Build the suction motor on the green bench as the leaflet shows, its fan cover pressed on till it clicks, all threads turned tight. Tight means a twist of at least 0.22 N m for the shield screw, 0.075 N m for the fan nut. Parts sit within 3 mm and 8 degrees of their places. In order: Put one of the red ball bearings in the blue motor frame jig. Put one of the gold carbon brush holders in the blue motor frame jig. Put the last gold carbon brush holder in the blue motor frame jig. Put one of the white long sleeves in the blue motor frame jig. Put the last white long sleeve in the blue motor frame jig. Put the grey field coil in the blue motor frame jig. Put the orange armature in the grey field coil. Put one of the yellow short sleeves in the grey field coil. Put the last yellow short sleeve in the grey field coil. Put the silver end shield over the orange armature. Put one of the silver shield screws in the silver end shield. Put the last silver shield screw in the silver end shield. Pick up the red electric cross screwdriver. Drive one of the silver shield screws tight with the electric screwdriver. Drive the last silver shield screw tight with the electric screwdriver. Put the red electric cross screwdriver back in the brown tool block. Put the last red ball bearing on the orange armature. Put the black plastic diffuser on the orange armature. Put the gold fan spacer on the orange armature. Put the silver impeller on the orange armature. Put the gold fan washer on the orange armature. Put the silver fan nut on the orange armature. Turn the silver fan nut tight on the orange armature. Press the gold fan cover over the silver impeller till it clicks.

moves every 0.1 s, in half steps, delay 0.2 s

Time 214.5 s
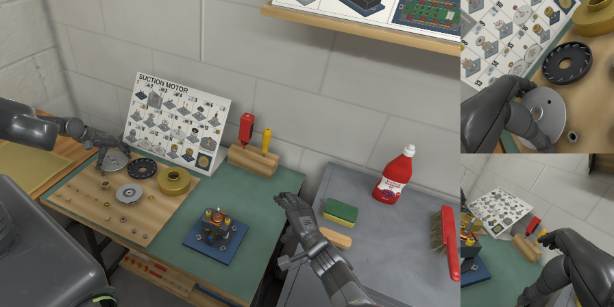C540 R546681399476576560484436575096t515488623i521606624m504606625r487607622l472604602e553618289 L400713485506600498422504437096t512518620i522394624m502394626r486400624l471393600e335627420

Li502498499
Li501496498m500496499r500497499
Li500499500m500496499
Li499500500
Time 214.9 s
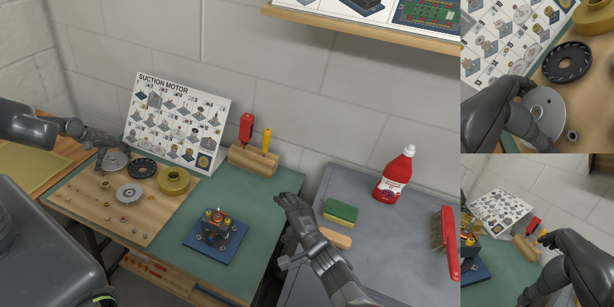C540 R546681399476576560484436575096t515488623i521606624m504606625r487607622l472604602e553618289 L400714485506600498422504438096t517522619i523392623m502391625r486396623l471393600e335627420

hold
Li499499500m500500501
Li500499500m500501501
Li500499500
Li500497499
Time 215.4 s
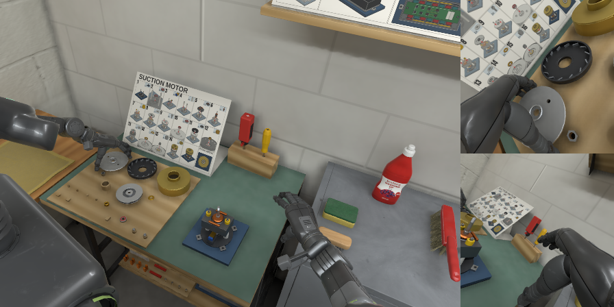C540 R546681399476576560484436575096t515488623i521606624m504606625r487607622l472604602e553618289 L400714485506600498422503438096t517522619i522391623m502388624r486394622l471393600e335627420

Li500499499
Li500499499
Li500498499m499501501
L499498498498500501500i500498499
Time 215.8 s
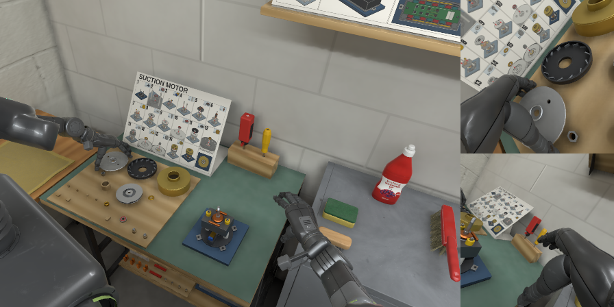C540 R546681399476576560484436575096t515488623i521606624m504606625r487607622l472604602e553618289 L400714485506600498422504438096t517522619i522391623m502388624r486394622l471393600e335627420

hold
L499498498m500499500
Li500498499m500498500
Lm500497499
Li501498499m501496499
hold
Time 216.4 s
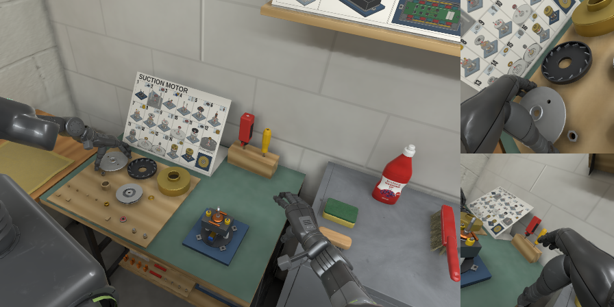C540 R546681399476576560484436575096t515488623i521606624m504606625r487607622l472604602e553618289 L400714485506600498422503438096t517522619i522393624m502386625r486394622l471393600e335627420

Lm501500500
Li500498499m500502500
Li499498499
hold
Lt498493503i499498499m501504501r501504501
Lt496493502
Lt497494502m501504501
Lt497492503m502504501r500504501
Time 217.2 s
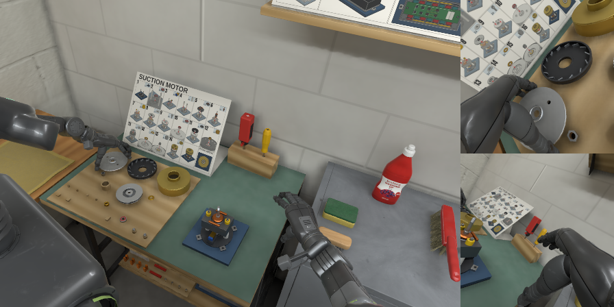C540 R546681399476576560484436575096t515488623i521606624m504606625r487607622l472604602e553618289 L400714485506600497422503438096t516520620i522394624m503387624r487396622l471393600e336627420

Lt497493502m502504501
Lr500504501
Lt499491503m500504501r500504501
Lt500493503i500499500
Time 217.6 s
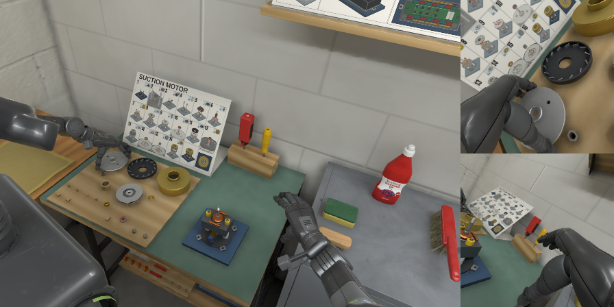C540 R546681399476576560484436575096t515488623i521606624m504606625r487607622l472604602e553618289 L400713485506600498422503437096t513517621i522393624m505390625r487399623l471393600e335627420

Lm500503501r501504501
hold
Lt499493503
Lt498493502r501505501
Li500499500
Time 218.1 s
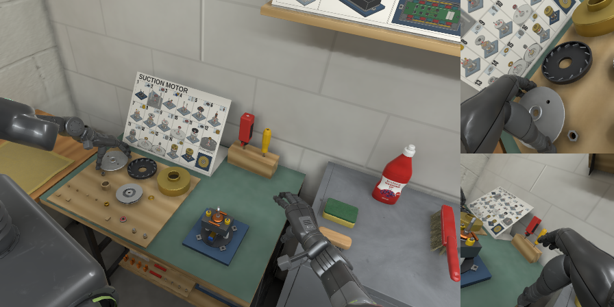C540 R546681399476576560484436575096t515488623i521606624m504606625r487607622l472604602e553618289 L400713485506600498422503438096t513516621i522392623m505391626r487398623l471393600e335627420

Lt498493502m500501500
hold
Lr501504501
hold
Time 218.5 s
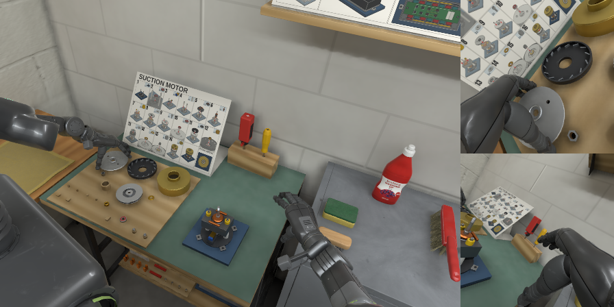C540 R546681399476576560484436575096t515488623i521606624m504606625r487607622l472604602e553618289 L400713485506600498422503437096t512516621i522392623m505391626r487398623l471393600e335627420

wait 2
L501496497
L501494497
L502492499
L500490500
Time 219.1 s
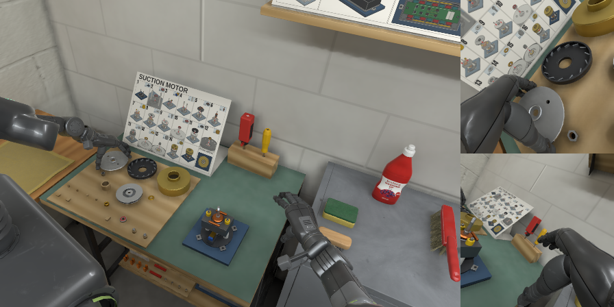C540 R546681399476576560484436575096t515488623i521606624m504606625r487607622l472604602e553618289 L400713485506600498422503438096t512515621i522392623m505391625r487397623l471393600e335627420

L500488500t498494501
L499488498
hold
L501494497t498496501r501505501
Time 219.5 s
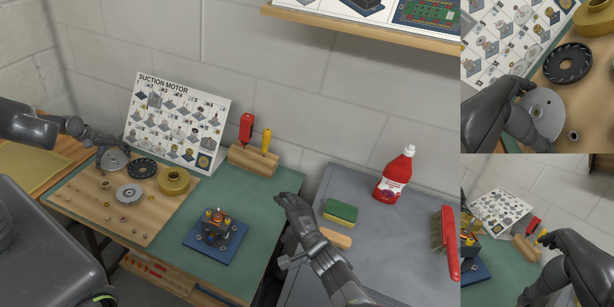C540 R546681399476576560484436575096t515488623i521606624m504606625r487607622l472604602e553618289 L400712485506600497422503438096t512514622i522392623m505392626r487397623l471393600e335627420

hold
hold
hold
L501498497t498495501
